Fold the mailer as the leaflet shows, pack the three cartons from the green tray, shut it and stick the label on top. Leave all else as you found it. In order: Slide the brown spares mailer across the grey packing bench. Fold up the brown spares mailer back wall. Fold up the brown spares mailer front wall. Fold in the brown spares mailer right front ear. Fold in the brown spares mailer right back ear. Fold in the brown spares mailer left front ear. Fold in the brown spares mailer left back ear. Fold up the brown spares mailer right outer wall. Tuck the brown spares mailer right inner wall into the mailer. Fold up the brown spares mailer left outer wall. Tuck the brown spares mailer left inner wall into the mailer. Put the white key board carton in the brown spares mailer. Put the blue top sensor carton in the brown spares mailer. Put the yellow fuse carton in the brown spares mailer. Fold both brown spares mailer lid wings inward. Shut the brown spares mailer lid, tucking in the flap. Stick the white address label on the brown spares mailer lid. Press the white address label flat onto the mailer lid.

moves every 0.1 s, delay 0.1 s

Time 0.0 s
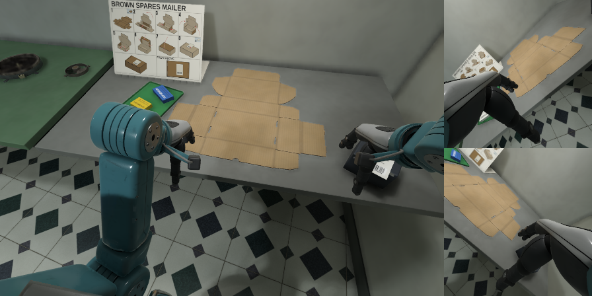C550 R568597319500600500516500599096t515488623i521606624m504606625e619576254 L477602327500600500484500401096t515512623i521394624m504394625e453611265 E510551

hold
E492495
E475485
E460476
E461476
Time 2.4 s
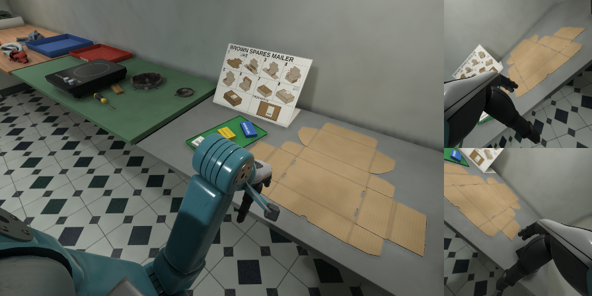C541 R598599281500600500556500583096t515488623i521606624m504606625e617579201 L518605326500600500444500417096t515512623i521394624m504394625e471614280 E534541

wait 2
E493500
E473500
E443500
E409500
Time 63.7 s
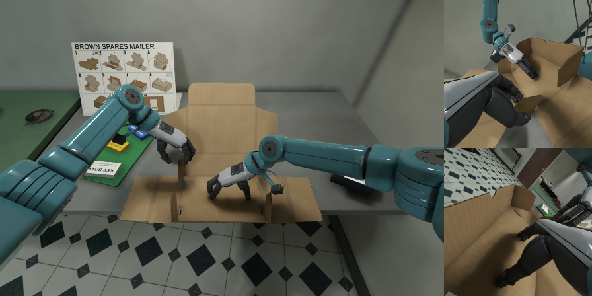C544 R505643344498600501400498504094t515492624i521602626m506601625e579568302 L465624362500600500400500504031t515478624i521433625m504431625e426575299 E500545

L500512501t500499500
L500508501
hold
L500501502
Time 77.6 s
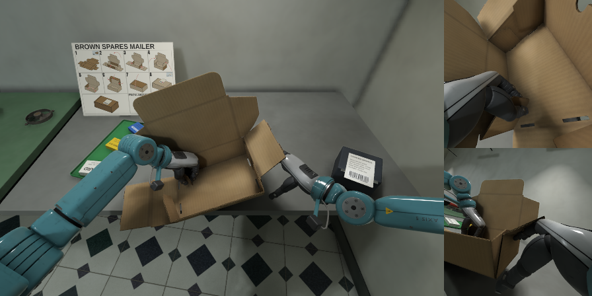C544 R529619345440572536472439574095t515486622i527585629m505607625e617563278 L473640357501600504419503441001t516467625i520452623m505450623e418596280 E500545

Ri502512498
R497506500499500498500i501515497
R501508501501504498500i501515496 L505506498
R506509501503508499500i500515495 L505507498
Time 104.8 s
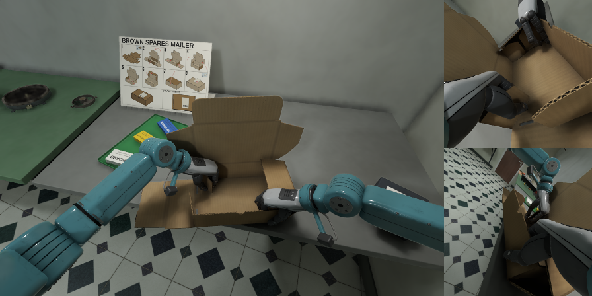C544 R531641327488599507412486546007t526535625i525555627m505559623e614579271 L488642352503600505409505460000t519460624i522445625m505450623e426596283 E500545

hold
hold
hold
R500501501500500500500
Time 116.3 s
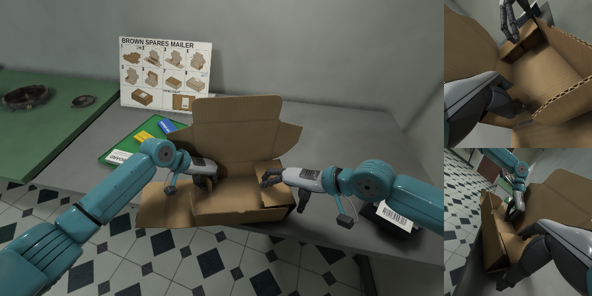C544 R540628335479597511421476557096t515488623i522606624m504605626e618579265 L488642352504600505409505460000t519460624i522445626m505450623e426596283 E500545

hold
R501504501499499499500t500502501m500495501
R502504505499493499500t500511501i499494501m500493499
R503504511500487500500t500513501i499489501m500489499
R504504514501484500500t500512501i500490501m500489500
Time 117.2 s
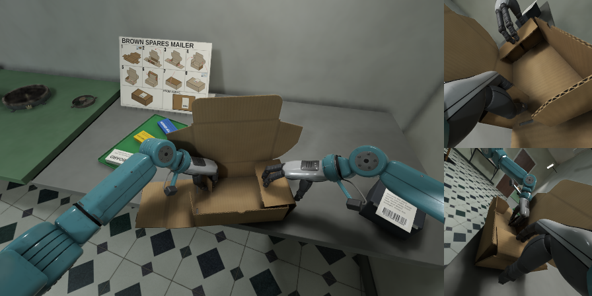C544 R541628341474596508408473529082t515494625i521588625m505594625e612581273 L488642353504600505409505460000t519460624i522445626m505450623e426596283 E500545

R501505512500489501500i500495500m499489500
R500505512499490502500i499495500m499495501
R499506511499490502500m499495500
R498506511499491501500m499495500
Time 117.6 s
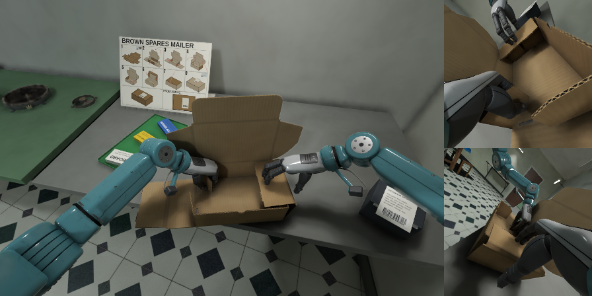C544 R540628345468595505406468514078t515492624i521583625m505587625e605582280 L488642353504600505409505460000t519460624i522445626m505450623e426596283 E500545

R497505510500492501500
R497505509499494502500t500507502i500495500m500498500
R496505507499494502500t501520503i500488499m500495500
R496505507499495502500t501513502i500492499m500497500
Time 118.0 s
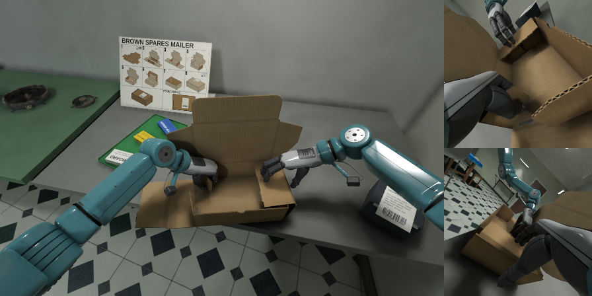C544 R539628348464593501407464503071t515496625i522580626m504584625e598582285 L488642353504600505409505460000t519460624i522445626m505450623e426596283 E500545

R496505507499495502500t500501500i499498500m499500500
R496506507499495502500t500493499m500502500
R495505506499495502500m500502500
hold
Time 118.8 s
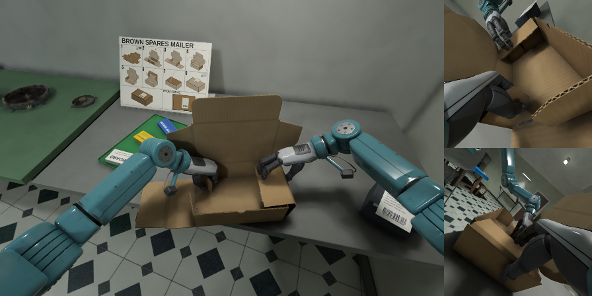C544 R537628351459591498409459493062t515502626i521577625m504582625e591581290 L488642352504600505409505460000t519460624i522445626m505450623e426596283 E500545

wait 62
R497504500
R495504500
R494505500i500499500
R493505500
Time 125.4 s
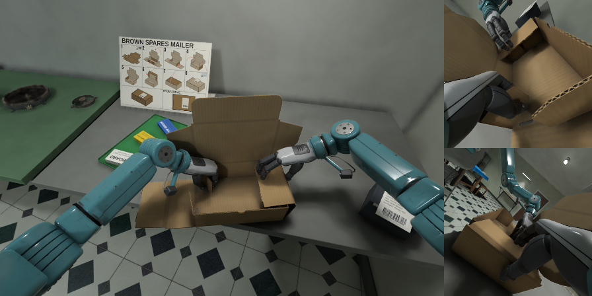C544 R536629351459591498409459494063t515501626i521576625m504582625e591582290 L488642352504600505409505460000t519460624i522445626m505450623e425596283 E500545

R495505500t500502500i500499500m500499500
R497504500499500500500
Rt500504500
Rm500499500
Ri500499500
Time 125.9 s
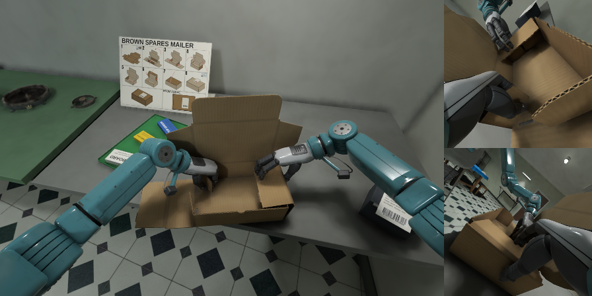C544 R535629351459591498409459494062t515500625i521575625m504580625e590582290 L488642352504600505409505460000t519460624i522445626m505450623e425596283 E500545

Rt500504500m500499500
R498504500499500499500i500498500m500499500
R498504500499500498500t500505500
R498504500499500497500m500499500
R498505500500500497500i500497500m500498500
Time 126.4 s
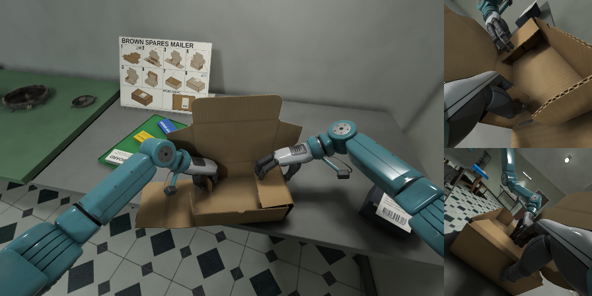C544 R534629351461592498408460494062t515501625i521575625m504580625e590582290 L488642352504600505409505460000t519460624i522445626m505450623e425596283 E500545

R498506500500500496500t500505500
R499506500500500495500i500496499
R499507501499500494500t500505500i500495499m500499500
R499507501499500493500i499494499m500498500
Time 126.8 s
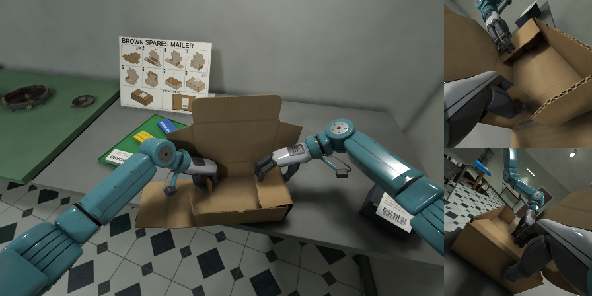C544 R535630351466594499406466494058t515503625i521575625m504578625e591581291 L488642352504600505409505460000t519460624i522445626m505450623e425596283 E500545

R499508500500500493500
R500508500500500495500
hold
hold
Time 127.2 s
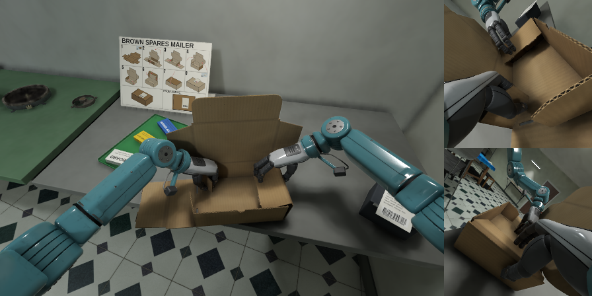C544 R535631351473596499404473493055t515505625i521574625m504577625e591580291 L488642353504600505409505460000t519460624i522445626m505450623e426596283 E500545

hold
R497505501499501496500
R494506502499501494500
R495508502500500493500t500505500i500494500m500497500
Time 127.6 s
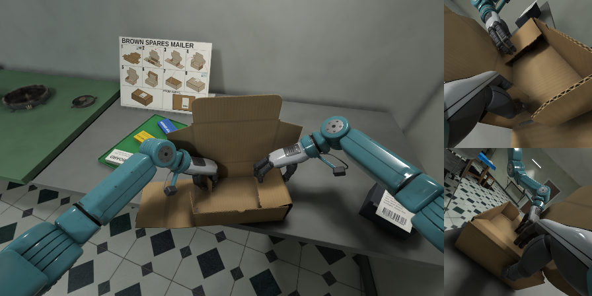C544 R534631351476597499403476494054t515505625i521573625m504576625e590580292 L488642353504600505409505460000t519460624i522445626m505450623e425596283 E500545

R498511502500500494500
R501513502500500494500i500497500
R503514502500501494500t500507500i500496500m500497500
R503513502500501493500t500506500i500495500m500497500
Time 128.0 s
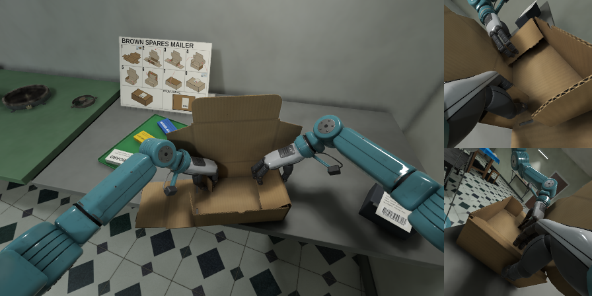C544 R534634352484599499401484494048t516508625i521569625m504573625e589580292 L488642352504600505409505460000t519460624i522445626m505450623e426596283 E500545

R504513501500500493500t500505500i499494500m500496500
R503512501500500493500t500505499i499494499m500495499
R504512501500500493500t500505499i500494499m500495499
R503510502500500495500t500506499i500494499m500495499
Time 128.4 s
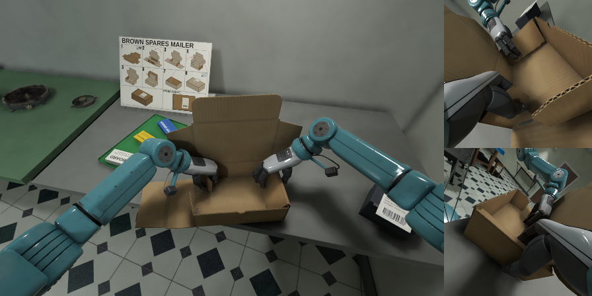C544 R536639352494600500400494494035t516515624i521562624m504568624e588579293 L488642352504600505409505460000t519460624i522445626m505450623e426596283 E500545

Rt500506499i500495499m500495500e500497502
Rt500506499i500495499m500496500
Rt499499501i500504502m500502501
R500501501t499504501i500514502m500507501 L500501501500500500500
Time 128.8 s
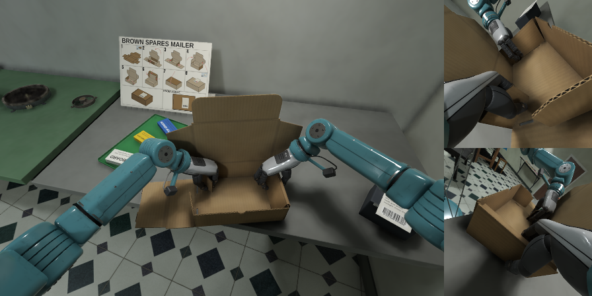C544 R537640352497600500400497494025t516521623i521558624m504563624e588578294 L488642352504600505409505460000t519460624i522445626m505450623e426596283 E500545

Ri500516501
Rt500504500i500513500
Rt500503500i500504500
Rt500503500i500497500
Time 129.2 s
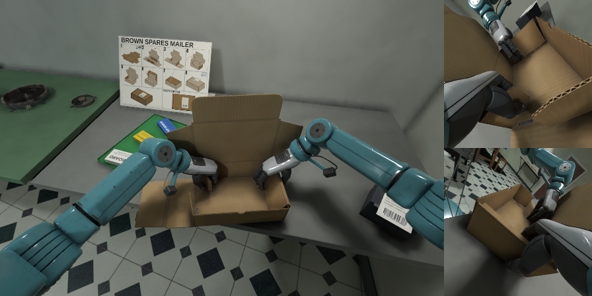C544 R537640352497600500400497494035t515522625i521575625m504570625e588578293 L488642352504600505409506460000t518461624i521446625m505450623e425596282 E500545

Rt500504500i500495500
R500503500500500499500
R501507499500500497500
R502507498t500504499i500499500m499499500
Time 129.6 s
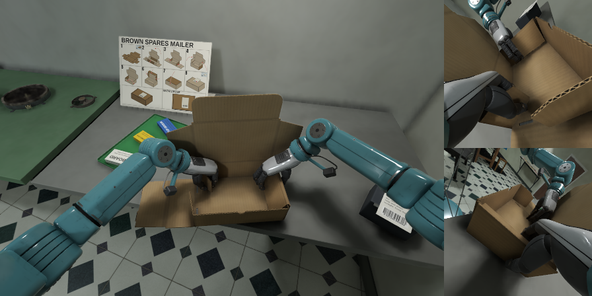C544 R537640352498600500400498494032t515523625i521570625m504570625e588578293 L488642352504600505409506460000t518461624i521446625m505450623e425596282 E500545

Rt500504499
hold
hold
R501502500500499501500t501501500i500496500
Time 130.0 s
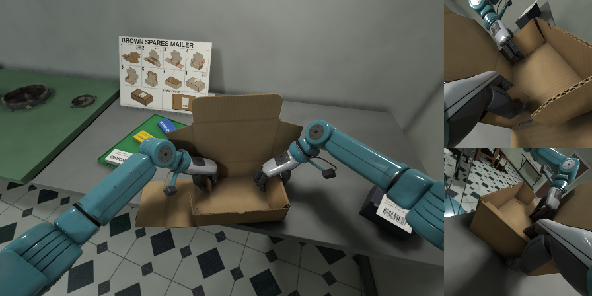C544 R537641351500600500400500494030t514525624i521570625m503570625e588579293 L488642352504600505409506460000t518461624i521446625m505450623e425596282 E500545

R503503500500499502500t501500500i500495500m501500500
R504503500499500503500t501507499i500496499m501498500
R505502501499500503500t502522494i500487496m501493498
R505501501500500503500t504535486i499479492m500488496
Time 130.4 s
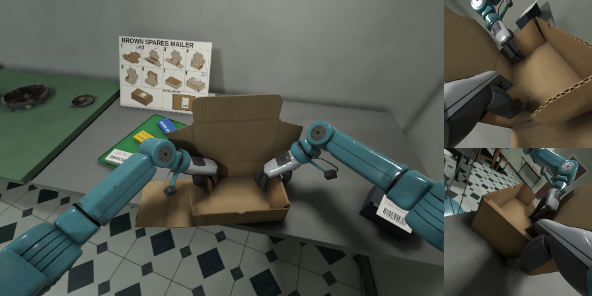C544 R538642351497600500400497493027t515526624i521567626m504569625e589579293 L488642352504600505409506460000t518461624i521446625m505450623e425596282 E500545

R503500500500500504500t504534484i499477490m500489495
R502499500500500505500t504531485i499478491m500490497
R501499501500499505500t503526487i499481492m500493498 L501502500
R502499501500500505500m500492498
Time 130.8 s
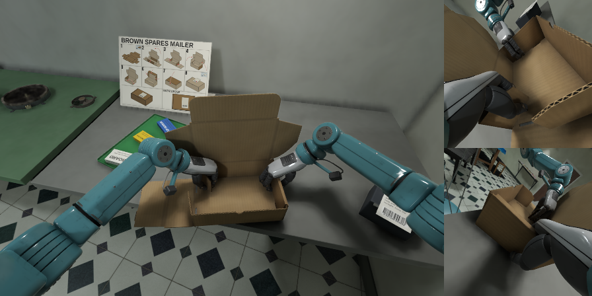C544 R540642351492600500401492493004t516540621i521558623m504560622e589580292 L487642352504600505409506460000t518461624i521446625m505450623e425596282 E500545

R502499501500500504500t504527487i500479491m501490497
R502499500500500503500t505528486i503478490
Ri503477490m501489496 Lt499488495i499507497
hold
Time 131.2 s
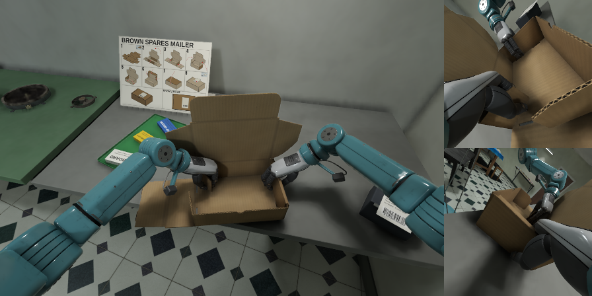C544 R541642351486599499401486493003t515541621i519559624m505559624e589581291 L488642352504600505409506460000t518461624i521446625m505450623e425596282 E500545

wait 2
Rm500489494
hold
R501500500
R501500499
hold
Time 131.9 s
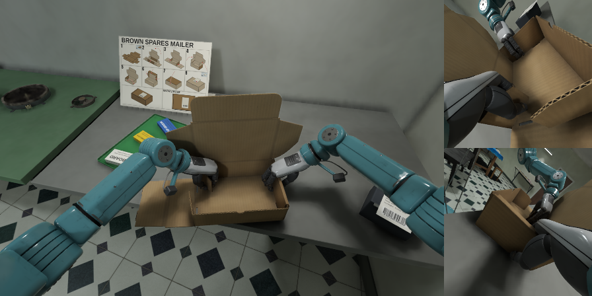C544 R541642351486599499401486493003t516540622i520558624m504559624e589581291 L488642352504600505409506460000t518460623i521445625m505450623e425596282 E500545

hold
hold
R499500500500500496500
R498501500500500492500t503528486i499478489m501488493
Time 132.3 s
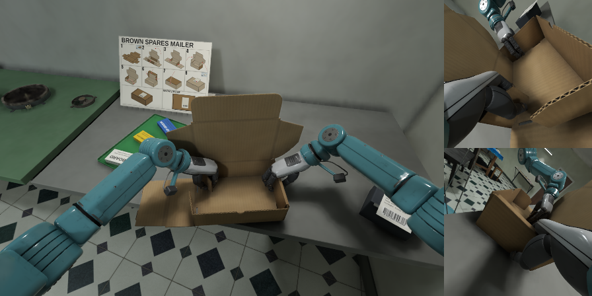C544 R541642351488599499401488493003t516540622i520558624m504559623e589580291 L488642352504600505409506460000t518460623i521445625m505450624e425596282 E500545

R497501500500500490500
R497501500501500490500
R497501500501500491500
R497501500500500491500i497480490
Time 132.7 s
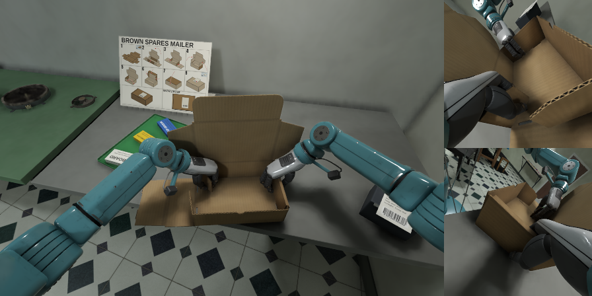C544 R540643351502600500400502493003t516539623i522557624m505557622e589579292 L488642352504600505409506460000t518460623i521446625m505449624e425596282 E500545

R497501500500500494500
Rt502531484i497482492m500490495 Lt500489496
hold
Rt500533483i493485493m500492496
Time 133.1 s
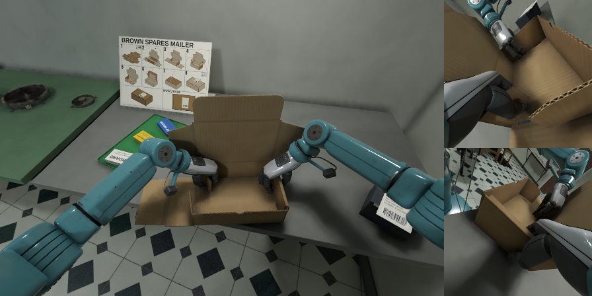C544 R540642351507600501400507494003t519537623i528554623m505555622e589578293 L488642352504600505409506460000t518460623i521446625m505449624e425596282 E500545

hold
Rt498527488i493488495m499494497 L500500500t500495498i500504499
Rt499519492i498491496m499495497 L500499500t500499500i500500501
Rt499513495i499494498m500497498 L501497500t500501500i500499500m500499500
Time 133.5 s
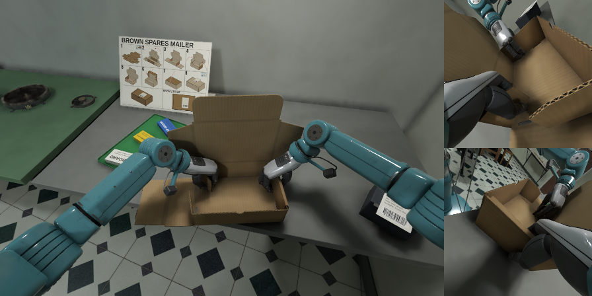C544 R540642351507600500400507493004t516538623i522556624m504557622e589578293 L488642352504600505409505460000t518461624i521445626m505449624e425596282 E500545

R500502500t498510496i499496498 L501495500t500501500i500498500m500498500
Rt498508497i499498499m500498499 L500492500t500501499i500497499m500497500
Rt498507498i499499500m500499500 L499487499499501501500t500502499i500497499m500496500
Rt498505498i500499500 L498479497498502501500t499505500i500495500m500492501
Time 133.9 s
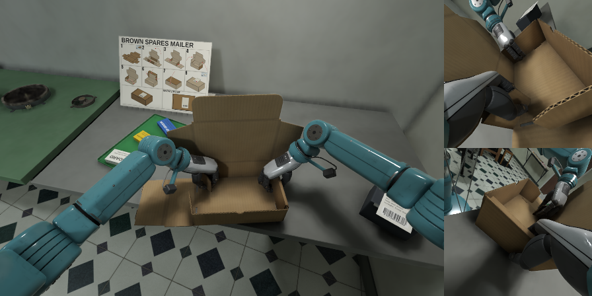C544 R540642351507600500400507493005t515537623i521557623m504557622e589578293 L488639352503600505408505460004t518464623i521443625m505446623e425595283 E500545

Ri500500501m500499500 L497471495498502502500t498506501
L496465494498503502500t498504501m499494502
Rt499505499m500499500 L496462493497503502500
Rt499504499i500501500m501500500 L504467490497505501500
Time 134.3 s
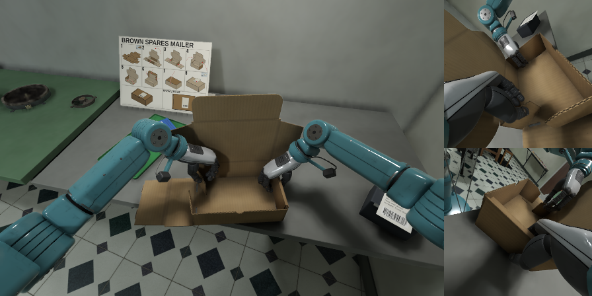C544 R540642351507600500400507493006t515536623i521557624m504558623e589578293 L486627350501600502407502463015t516469624i521439625m504439625e422593285 E500545

L519475484499508499500t499499500
L532481479500511497500
Rt499505499i500499501m499498500 L537483477501512496500
R501502500 L540486479501512495500
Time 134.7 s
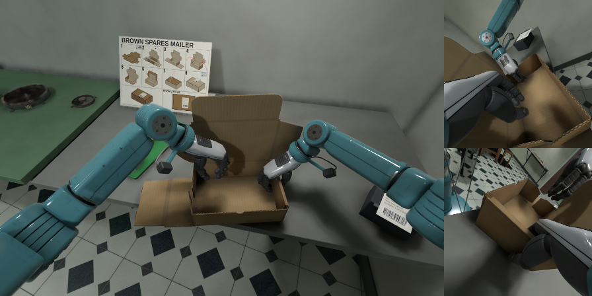C544 R540642351507600500400507493006t515536623i521557624m505558623e589578293 L497616341504600501403504477015t515469624i521439625m504438626e425590288 E500545

L542490482500511495500
L544495488500509496500
L547502494500506497500
L548506499500505497500
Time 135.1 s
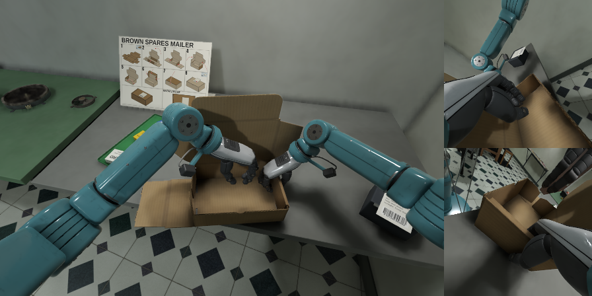C544 R540642351507600500400507493006t515536624i521556625m504558623e589578293 L516613336510600501401510490015t515469624i521439625m504438626e437589290 E500545

L549507500500504497500
L545510500501504497500e529488506
L537516500e520486507
L523516501e512490505
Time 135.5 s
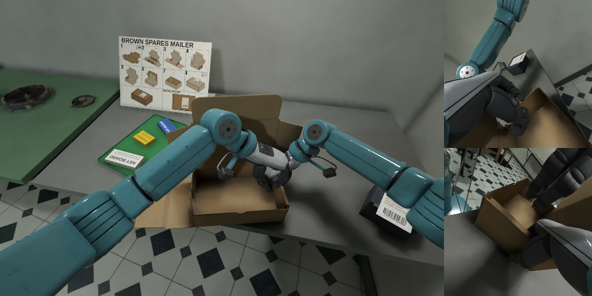C544 R540642351507600501400507493006t515536624i521556625m504558623e588578293 L534618336513599501401513495015t515469624i521439625m504438626e450585293 E500545

L510509501500500499500e505496502
hold
hold
hold
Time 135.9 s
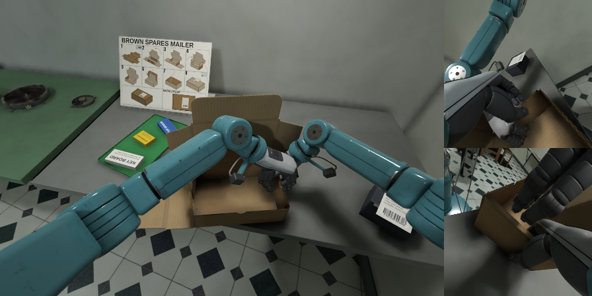C544 R540642351507600500400507493006t515536624i521556625m504558623e589578293 L537620336514599501401514496015t515469624i521439625m504438626e451584294 E500545

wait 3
L500500500
hold
hold
L501506502500498500500e498499501
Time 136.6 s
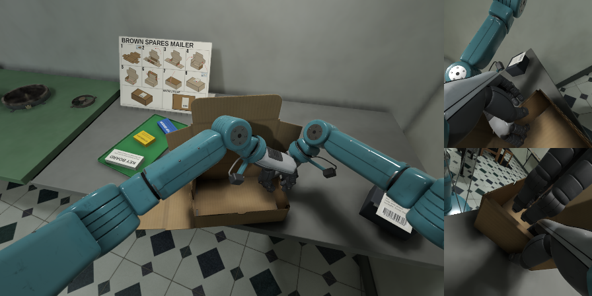C544 R540642351507600500400507493006t515536624i521556625m504558623e589578293 L537620336514599501401514495015t515469624i521439625m504438626e451584294 E500545

L501511503500496500500e496498502
L500512503e496498502
L500510501e497499502
L499512501i500499500e497500501
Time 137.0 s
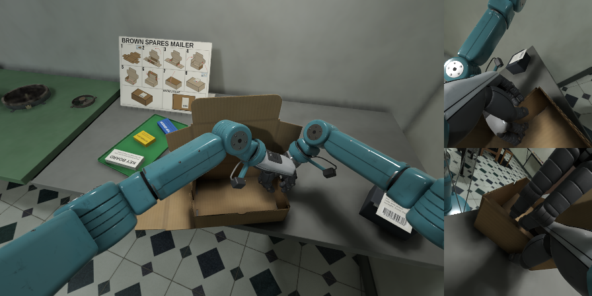C544 R540642351507600501400507493006t515536624i521556625m504558624e589578293 L537623337515599501401515492014t515469624i521439625m504440625e450583295 E500545

L497515501m500498501e498500500
L496518501i500498501m500497501e498501500
L496520500m500496501e498501499
L496520501i500497502m500495501
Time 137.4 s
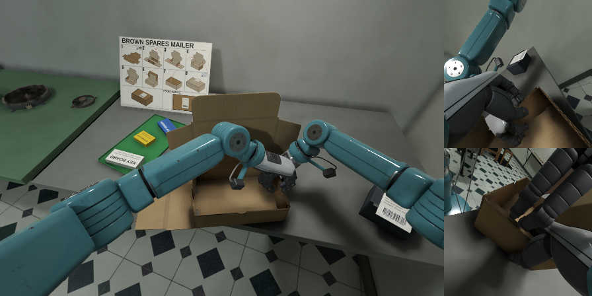C544 R540642352507600501400507493006t514536624i521556625m504558624e589578294 L538623337517599501402517492013t515469624i521440624m504441624e449582296 E500545

Lm500495502
Rt501506498 Li500496502m500495502
hold
Lm500495502
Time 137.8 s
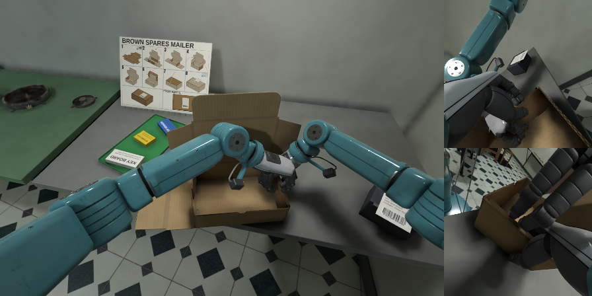C544 R540642352507600501400507493006t515536624i521556625m504558624e589578294 L538623337518598501402518492014t515469624i521440625m504439624e448582296 E500545

Li500495502
R501501502
Lm500495503
hold
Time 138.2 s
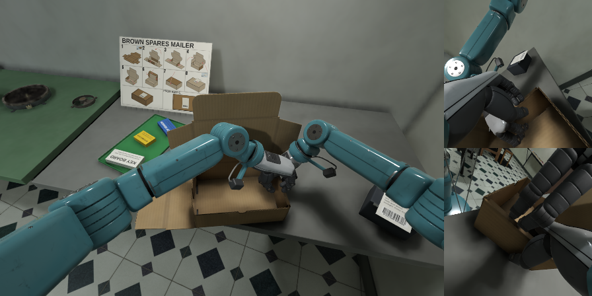C544 R540642352507600500400507493006t515536624i521557625m504558624e588578294 L538623338518598501402518492015t515469624i521439625m504439625e448582296 E500545

Lm500495503
Rt501505498 L497520500t500501500i500494503m500493503
R500502501t500502500m500499500 L497516500t500507500i500487502m500487502
R500502500t500499500m500501500 L498509500t500512500i499479501m500480501e499493504
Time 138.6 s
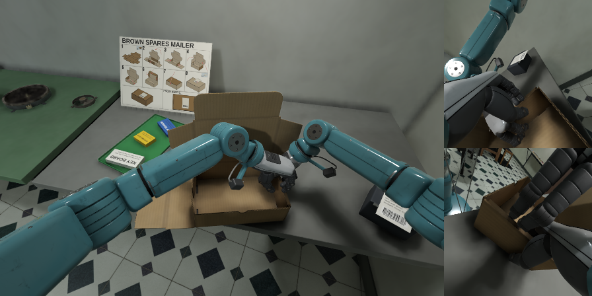C544 R540642352507600500400507493007t515535624i521556625m504558624e588578294 L537623337517598501402517492020t515470624i521435626m504435626e448582296 E500545

Ri500502500 L499500500t500516500i499474499m499475500e497489507
Rt500500499i500504500m500503500 L498489500t500518500i499473497m499473498e496489507
R501499500t500499499m500503500 L492479500500498501500t500518500i500485498m499471498e488491506
R501492500500500500500t500497500i500506501m500504500 L481477500500494501500t500518500i501491500m500487499
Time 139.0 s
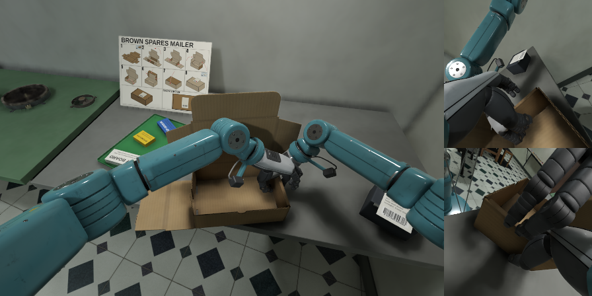C544 R540642351507600500400507493011t515534624i521559624m504560624e589578293 L535619337514599501401514491072t515491625i520405625m504403624e444577298 E500545

R500480500500499501500t500491501i500511501m500509501 L468484499500490502500t500518500i501492501m501493501
R500470500500499503500 L458493499500487502500t500516498m501495501
R500464500500499504500 L452499498499485501500i500494499m500496501e454510488
R500463499500500504500t500497500i500502500 L451501497499484501500e455511485
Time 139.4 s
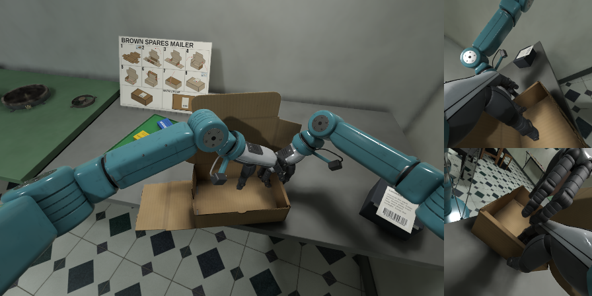C544 R540633351504600500400504492027t515526625i521568625m504568625e591576293 L522615336512599503404512476096t515510624i521397625m504395625e432577298 E500545

R495468499500503503500 L452500497499483502500
R488476499499507502500 L453500497499483502500
R480486498499512501500 L453500496499484502500
R474494496500516501500 L453500496499484501500
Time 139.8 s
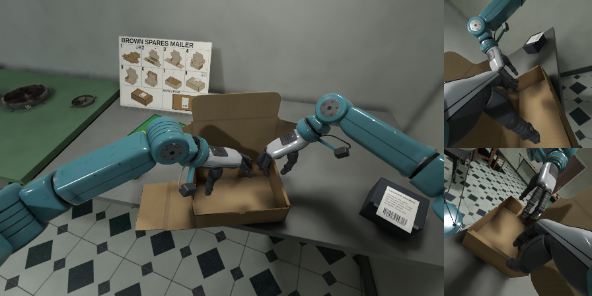C544 R535620350500600500400500501030t515524624i521569625m504569625e595572293 L499615335509599505413510451096t515512623i521394624m504394626e410581289 E500545

R471498496500518500500 L454499495499484501500
R471499496500518500500 L454499494499483502500
R472502497500517500500e497501501 L455499494498483502500
R475509497500515500500 L455499494498483501500
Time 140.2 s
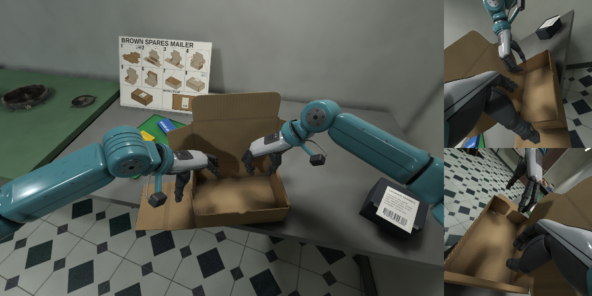C544 R523620348500600500404501527030t515524624i521569625m504569625e595573292 L480614332506600505428508432096t515512623i521394624m504394626e396580280 E500545

R482519497500511501500 L456499494498483501500
R489531497500507501500 L456500493499483502500
R494538498500505500500 L460510492501482500500
R494540498500505500500 L465525490503481498500
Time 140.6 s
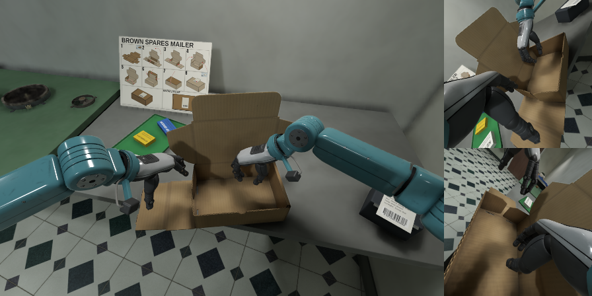C544 R518631348500600500408500538030t515524624i521569625m504569625e592579291 L461615329504600506447507415096t515512623i521394624m504394626e385578268 E500545

R494536498500504500500 L469535488504481498500
R496531499 L470536488506481498500
R498523500501501500500 L475536485508482498500
R500516500 L483535480510483497500
